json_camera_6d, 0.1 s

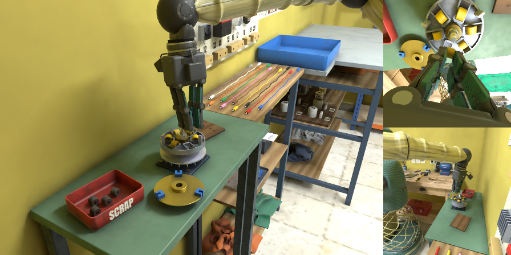R -3 -16 719, 11 95 29, 86 -24 46, 13. Camera 1294, -1 -89 -46
{"arm": {"position": [-0.003, -0.016, 0.719], "rotation": [-0.507, -0.197, 0.839, 0.855, -0.238, 0.461], "gripper": 0.013}}

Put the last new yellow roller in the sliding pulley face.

{"arm": {"position": [-0.004, -0.002, 0.721], "rotation": [-0.474, -0.206, 0.856, 0.875, -0.223, 0.431], "gripper": 0.000}}
